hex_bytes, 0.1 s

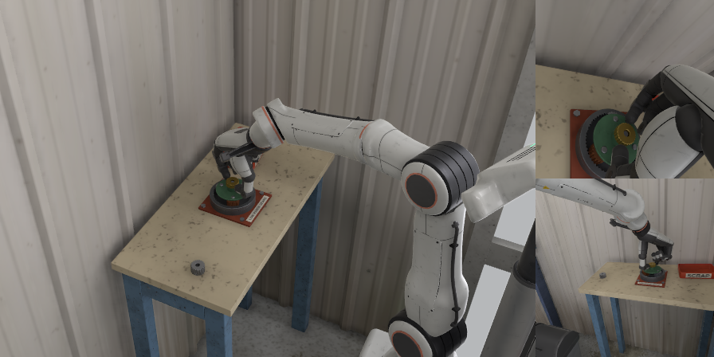R -58 1081 1246, -1 100 -1, -54 0 84, 21, tips 24 37 155, 24 97 157, 9 62 105, -14 57 94, -30 55 85. Camera 1880, 1 65 76, 100 -2 0

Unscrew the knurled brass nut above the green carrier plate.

8037FE8007FE7FE937D7C800800800800800800800800800800800800800800800
